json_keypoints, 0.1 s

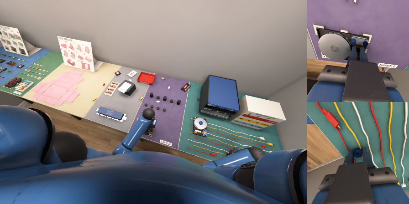R 216 -503 14, 0 0 -100, 90 -43 0, 30. L 354 72 36, 0 0 -100, -18 -98 0, 12. Base. Camera 98 9 821, 52 7 -85, 14 -99 0
{"right": {"points": [216.3, -503.1, 134.3, 194.0, -492.8, 14.3, 238.8, -513.9, 14.3]}, "left": {"points": [354.0, 72.1, 156.0, 351.2, 56.2, 36.0, 357.0, 87.5, 35.9]}, "base": [0.0, 0.0, 0.000]}

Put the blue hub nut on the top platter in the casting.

{"right": {"points": [216.6, -503.1, 134.0, 198.7, -494.9, 14.0, 234.7, -511.8, 14.1]}, "left": {"points": [354.2, 72.1, 154.7, 349.9, 48.9, 34.8, 358.5, 95.0, 34.7]}}
